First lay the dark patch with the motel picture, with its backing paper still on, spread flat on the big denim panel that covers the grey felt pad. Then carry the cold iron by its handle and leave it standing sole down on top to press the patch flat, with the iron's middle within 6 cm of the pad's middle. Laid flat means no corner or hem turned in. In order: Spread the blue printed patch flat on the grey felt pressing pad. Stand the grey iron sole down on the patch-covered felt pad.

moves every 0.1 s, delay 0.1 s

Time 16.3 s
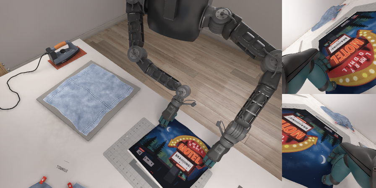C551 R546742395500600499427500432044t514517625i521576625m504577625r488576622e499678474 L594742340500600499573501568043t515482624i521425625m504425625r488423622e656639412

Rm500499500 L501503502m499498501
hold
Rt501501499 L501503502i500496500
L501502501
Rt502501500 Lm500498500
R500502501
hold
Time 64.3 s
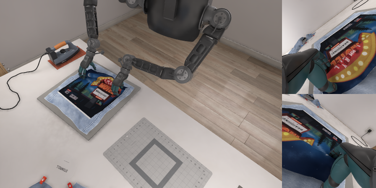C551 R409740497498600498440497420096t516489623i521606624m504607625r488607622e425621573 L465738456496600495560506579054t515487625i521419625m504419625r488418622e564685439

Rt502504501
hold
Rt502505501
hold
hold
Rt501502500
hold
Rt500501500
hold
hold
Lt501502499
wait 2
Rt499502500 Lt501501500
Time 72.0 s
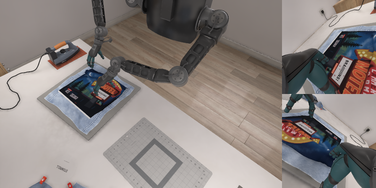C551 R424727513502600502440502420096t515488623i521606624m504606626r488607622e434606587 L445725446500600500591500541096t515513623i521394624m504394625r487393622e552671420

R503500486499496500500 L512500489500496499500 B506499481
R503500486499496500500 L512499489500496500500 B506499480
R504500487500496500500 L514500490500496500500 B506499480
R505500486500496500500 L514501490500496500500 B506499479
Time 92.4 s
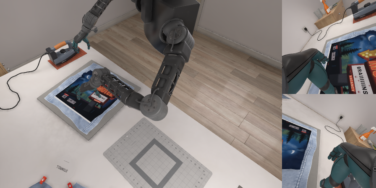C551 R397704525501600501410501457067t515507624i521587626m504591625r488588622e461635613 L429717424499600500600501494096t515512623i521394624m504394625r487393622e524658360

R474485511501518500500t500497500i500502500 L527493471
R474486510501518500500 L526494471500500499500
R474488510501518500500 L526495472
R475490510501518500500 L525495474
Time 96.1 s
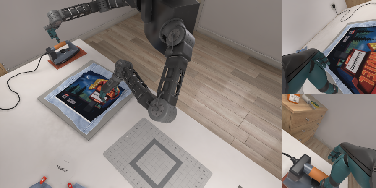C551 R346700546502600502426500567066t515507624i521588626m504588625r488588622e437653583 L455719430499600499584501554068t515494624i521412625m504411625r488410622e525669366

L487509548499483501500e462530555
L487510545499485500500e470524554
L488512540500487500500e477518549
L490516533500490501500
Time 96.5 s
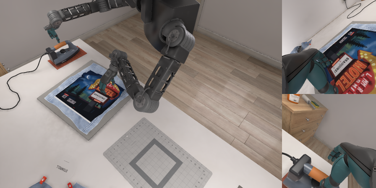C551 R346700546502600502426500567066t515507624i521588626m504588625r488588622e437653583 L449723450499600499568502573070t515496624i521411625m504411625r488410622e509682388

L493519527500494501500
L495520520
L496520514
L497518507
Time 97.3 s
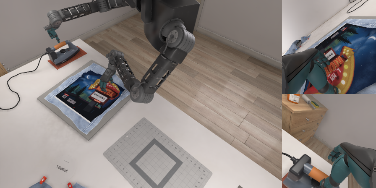C551 R346700546502600502426501567066t515507624i521588626m504588625r488588622e437653583 L445737464499600498560502580070t515496624i521411625m504411625r488410622e505688406

hold
hold
Lt500499500
L500501499
L500503499
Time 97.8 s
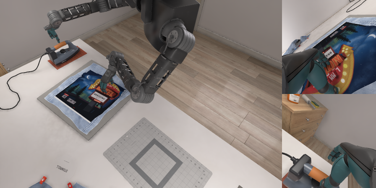C551 R346700546502600502426501567066t515507624i521588626m504588625r488588622e437653583 L445739464498600498560502580070t515496624i521411625m504411625r488410622e506688406

L500504500t500499501
L500505500
hold
L502504500
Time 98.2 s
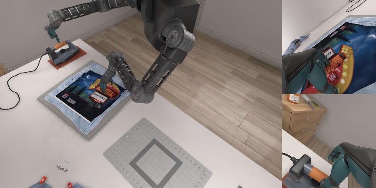C551 R345700546502600502426501567066t515507624i521588626m504588625r488588622e437653583 L444739464499600499560502580071t513497624i521411625m504411625r488410622e506688406

Lt502505500i500493500m500492500r500493500
L502503500t503516498i500487500m500481500r500484500
R500500500 Lt503519497m500479500
Lt503518496m500483499
L501503500t502511496i500496499m500488499
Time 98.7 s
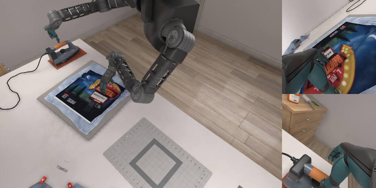C551 R346700546502600502426501567066t515507624i521588626m504588625r488588622e437653583 L445739465499600499560502580096t516511623i521398625m504395625r487395622e506689406

Lt501503498
L500502499t498496502m500497499
L500502500t498494503m500500499
L500503500m500502500
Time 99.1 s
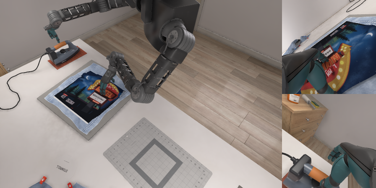C551 R346700546502600502426501567066t515507624i521588626m504588625r488588622e437653583 L445740464498600498560503580096t517517621i521395624m504387625r487395622e506689406

Lt498495502m500504500
L501503500t498494502m500505501
L502504501m500506501
L503503502t498493502m500507501
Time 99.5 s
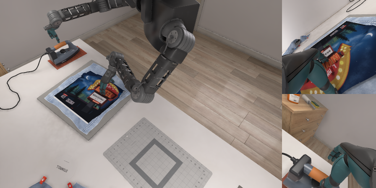C551 R345700546502600502426501567066t515507624i521588626m504588625r488588622e437653583 L445740465498600499560502580096t516515622i521395624m504388624r487395622e506689406

L504504502t498493502m500508501
L504504503t498493502i501501500m500508501
L504504503t498493502m501508502
L505504503
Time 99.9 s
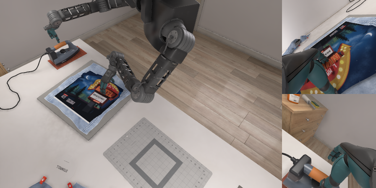C551 R345700546502600502426501567066t515507624i521588626m504588625r488588622e437653583 L445740466498600499560502580096t515512623i521396624m504393624r487395622e506689407

L505504503t499494502m501506502
L505504503
L505505503t498497501m500506501
L506505504
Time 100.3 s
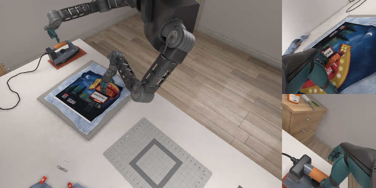C551 R345700546502600502426501567066t515507624i521588626m504588625r488588622e437653583 L446739466498600499560502580096t515508624i522395624m505395625r487395622e506689408

L506504504t498500500
Lt498502499
Lt498504499
L504505502t498505498m499502500
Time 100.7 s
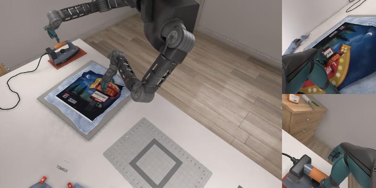C551 R345700546502600502426501567066t515507624i521588626m504588625r488588622e437653583 L446739467498600499560502580094t515506625i522395624m504397626r487395622e506690408

Lt498506498
Lt498507498m499501501
Lt498507498m500501501
Lt499505498m499501501
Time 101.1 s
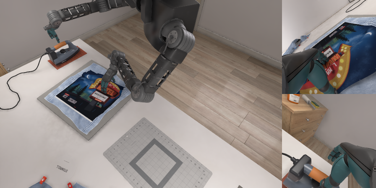C551 R345700546502600502426501567066t515507624i521588626m504588625r488588622e437653583 L447739467498600498560503580096t514510623i522395624m504395625r487394622e506690408

Lt500504498
Lt501503499
Lt501501500
Lt501499500
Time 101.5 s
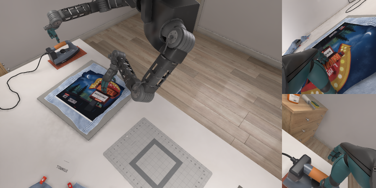C551 R345700546502600502426501567066t515507624i521588626m504588625r488588622e437653583 L447740468497600498560503580096t514514622i522395624m504394625r487394622e506690408

Lt501498501
Lt502497501
Lt502496501
Lt502495501
Lt502495501
Lt502495501
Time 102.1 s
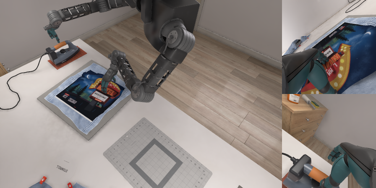C551 R345700546502600502426501567066t515507624i521588626m504588625r488588622e437653583 L447740468498600498561503580096t515511623i522395624m504394625r487394622e506690408

Lt501495501
hold
Lt501497500
Lm499504500
L501502499502500498500
L501500498504500496500t501498501m499504501
L500500498504500495500t500499501m499504501
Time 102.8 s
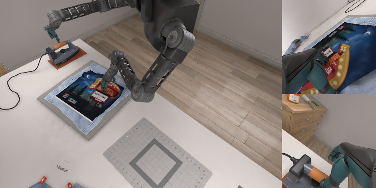C551 R345700546502600502426501567066t515507624i521588626m504588625r488588622e437653583 L447739468498600499561502579096t516508623i522395624m504394625r487394622e506690408

L499502497t499502501
L498503494502501498500t499503500
L496503491t499503499
L495503488501502499500m499499501
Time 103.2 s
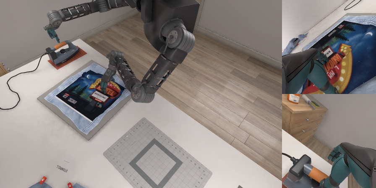C551 R345700546502600502426501567066t515507624i521588626m504588625r488588622e437653583 L446739467502600502561497579096t516509624i522395624m504398625r487394622e507689406

L493503487m499495501
L493503486501502499500t500501500m499491501
L493503487501502499500m500489500
L494503489m500488499
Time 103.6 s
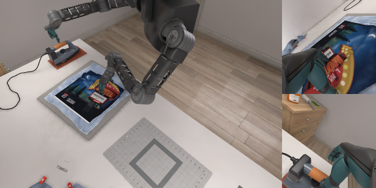C551 R346700546502600502426501567066t515507624i521588626m504588625r488588622e437653583 L443738462502600502563497577096t515511623i522395624m503403626r487394622e507688403

L496502492501501499500m501488499
L498502494m501489499
hold
hold
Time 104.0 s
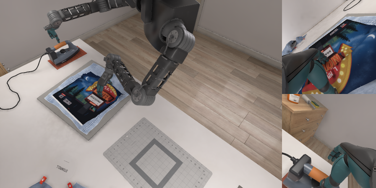C551 R346700546502600502426501567066t515507624i521588626m504588625r488588622e437653583 L442738459503600502565497576096t515511623i522395624m504393625r487394622e507687401

Lm500497499
Lm500499499
Lm500500499
Lm500501500
Lm500502501
L500501500m500502501
Lm500503501
Lm500503501
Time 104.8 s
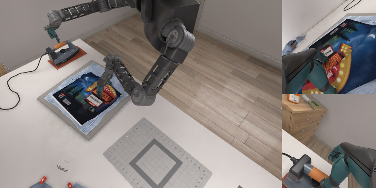C551 R345700546502600502426501567066t515507624i521588626m504588625r488588622e437653583 L441739458503600502565497576096t515511623i522396624m504392625r487394622e507687400

Lm500504501
hold
Lm500504501
Lm500505501
hold
Lm500505501
Lm500506501
hold
Lm500506501
Lm500506501
hold
Lm500506501
Lm500507501
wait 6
Lm500506502
hold
hold
hold
Lm500505501
hold
hold
Lm501505500
hold
hold
hold
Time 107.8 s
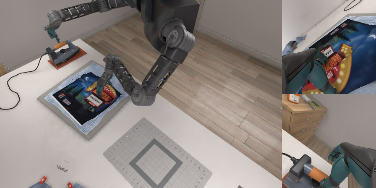C551 R345700546502600502426501567066t515507624i521588626m504588625r488588622e437653583 L441738458502600502565497576096t515511623i522396624m504395625r487394622e507687400

Lm500504501
R502505499 L501496502
R505514495499498501500 L501487502
R507523494499497502500t500505500i500496500m500495500r500495500 L501476499500501500500m500501500
R505526496e504506502 L503467494500502500500m500497499
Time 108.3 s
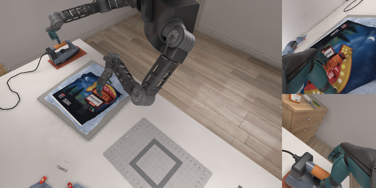C551 R347706545501600501424500566065t515507624i521587626m504587625r488587622e439655583 L442733458503600502565497576096t515511623i522396624m504399626r487394622e506686399

R502526498i500496500m500495500r500495500e502505499 L507465485500504500500m500496499
R500523499t500504500i500495500m500495500r500495500 L513468472500507500500e509486466
R500517499t499500500i500500499m500499500 L519477462500509500500e520483455
R501509499t500509499i500495499m500497499 L523487457500510500500e530481451
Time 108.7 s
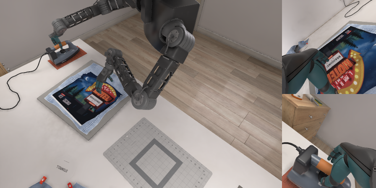C551 R347715544500600501424500565054t515512624i521582625m504581625r488581622e439657583 L446721450502600502571497571096t515511623i522396624m504395625r488394622e508683391

Rt500504500i500495500m500495500r499496500 L523493456500511500500
Rt500504500r499495500 L523494455500511500500
Rt500503500i500496500m500496500r500495500 L524494455500511500500
Rt500504500i500495500m500495500r500495500 L524494454500512500500
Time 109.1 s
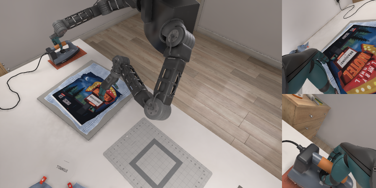C551 R348716544500600501424500565044t515517624i521576625m504576625r487576622e439657582 L457717429502600502582497557096t515511623i522396624m504395625r488394622e528671366

Rm500495500r500495500 L524493455500512501500e550456462
Rt500503500i500496500m500495500r500495500 L524493455500511501500
Rt500504500i500496500m500495500r500495500 L523494454500511500500
Rt500504500i500496500m500495500r500495500 L524494454500511500500
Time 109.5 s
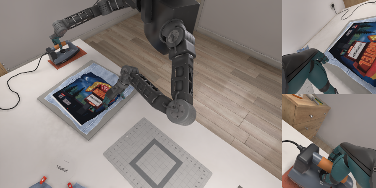C551 R348716544500600501424500565035t515521624i521572625m504571625r487570622e439657583 L466715412501600501590498544096t515511623i522396624m504395625r488394622e545656355

Rt500504500i500496500m500495500r500495500 L524494454500511500500
Rt500504500i500496500m500495500r500495500 L524494454500511501500
Rt500504500i500496500m500495500r500495500 L522494456500511501500
Rt500504500i500496500m500495500r500501500 L521494460500510500500
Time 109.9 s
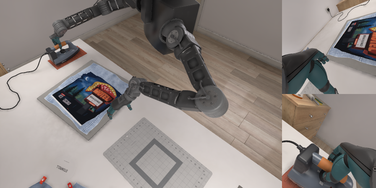C551 R348716544500600501424500565024t515526624i521567625m504564626r487565622e439657583 L477712391501600500597499526096t515511623i522396624m504395625r488394622e572627351

Rt500501500i500499500m500499500r500499500 L518495466500508500500
Rt501514496i500493498m500496498r500497499 L514496473500506501500
Rt502526491i499486495m500492496r501495498 L509497483500504500500
Rt503533486i499481493m500489495r501494498 L504499492500502500500
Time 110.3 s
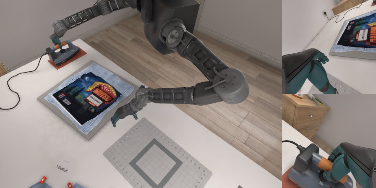C551 R348716544500600501424500565021t516529624i521565625m504563626r487565622e439657583 L483710379500600500599500517096t515511623i522396624m504395625r488394622e579616354

hold
Ri500481493m500489495
Rt503529488
Ri500480493m501489495r500494498
hold
R498495500 L499500501
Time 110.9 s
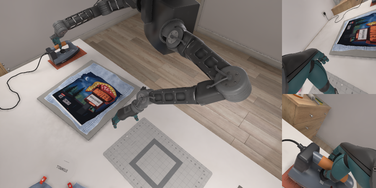C551 R348717544501600501424500565016t516532623i521564625m504562625r487564622e440658582 L484710378500600500599500516096t515511623i522396624m504395625r488394622e581614355

R497494500 L498501501
L498501501
R497494501
hold
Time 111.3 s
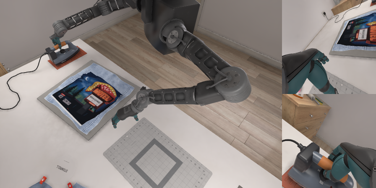C551 R348716544501600500424500565016t517532623i522564625m505562625r487563621e439658582 L484710379500600500599500516096t515511623i522396624m504395625r488394622e580615355

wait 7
Rt501529488m500490496
hold
hold
hold
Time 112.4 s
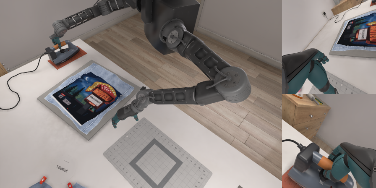C551 R347716544500600501424500565016t516532623i522564625m505561625r487563621e439657582 L484710379500600500599500516096t515511623i522396624m504395625r488394622e580615355

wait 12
Rt500529488
hold
hold
hold
hold
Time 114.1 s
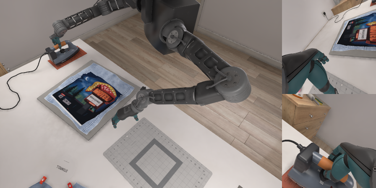C551 R347716544500600501424500565016t516532623i522564625m505561625r487564621e439657582 L484710379500600500599500516096t515511623i522396624m504395625r488394622e580615355

hold
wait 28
R500487499
R502477496t500528489i498480492m500489495r501494498
R503465493500499500500
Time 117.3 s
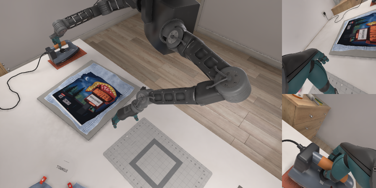C551 R348714544500600501424500565016t516532623i522564625m505561625r487564621e439657583 L484710379500600500599500516096t515511623i522396624m504395625r488394622e580615355

R506457490
R513457483500497500500
R519465475500495500500
R526479466500492500500
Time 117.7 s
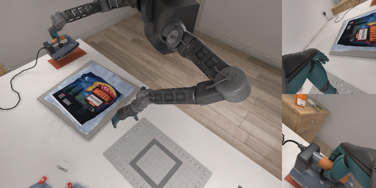C551 R354697536500600501421500562016t515531624i520563625m504561625r488563621e439653585 L484710379500600500599500516096t515511623i522396624m504395625r488394622e580615355

R531489459500490500500e500501499
R533495457500489499500e499503496
R532496457500489499500e498505492
R532497457500489500500e498507490
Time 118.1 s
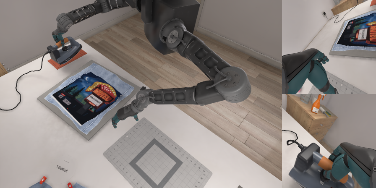C551 R368695519500600501413500549016t515531624i519563625m504561625r488562621e439655583 L484710379500600500599500516096t515511623i522396624m504395625r488394622e580615355

R532498457500489500500e497507488
R533498457500489500500e496507486
R532497457500489500500e495508483
R532497457500489500500e495508481
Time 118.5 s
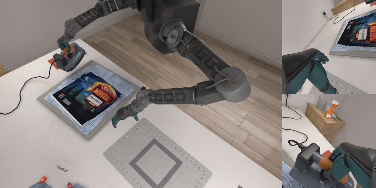C551 R381696503500600501407499536016t516531624i519563625m504561625r488562621e438658579 L484710379500600500599500516096t515511623i522396624m504395625r488394622e580614355

R532497457500489499500e495509479
R533497457500488499500e495508476
R533497457500488500500e495508474
R532497457500489500500e495507472
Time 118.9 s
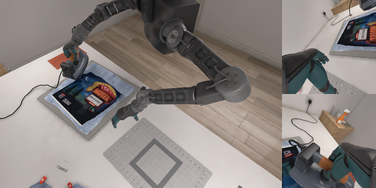C551 R395696485500600501402500520016t516531624i519563625m504561625r488562621e436662570 L484710379500600500599500516096t515511623i522396624m504395625r488394622e580615355

R533497457500489500500e496507470
R533497457500489500500e497507468
R533498457500489500500e498506467
R531500459500489500500e499506467
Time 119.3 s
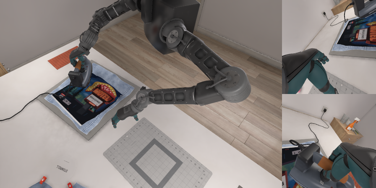C551 R409697466500600501400500504016t516531624i519564625m504561625r488562621e434665557 L484710379500600500599500516096t515511623i522396624m504395625r488394622e580614355

R530503461500490500500e501506469
R525513468500493500500t498529488r500498500e504508475
R518521476500495500500e507509482
R511525486e507509491
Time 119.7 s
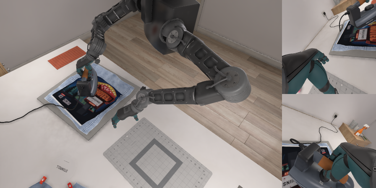C551 R421702451500600501400500492015t516532624i519563625m504560625r488562622e435668544 L484710379500600500599500516096t515511623i522396624m504395625r488394622e580615355

R506522492t499528488r500495498e506508495
R504516497e504506499
R503510500e503504502
R502508502e502502504
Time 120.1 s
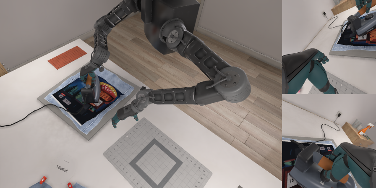C551 R424711448500600501400500491015t515531623i519563625m504560625r487562621e438672541 L484710379500600500599500516096t515511623i522396624m504395625r488394622e580615355

R501508503e502502504
R501507503e502503504
R502507503e502503504
Rt501523491i501480492m501492497r501497499e500501503
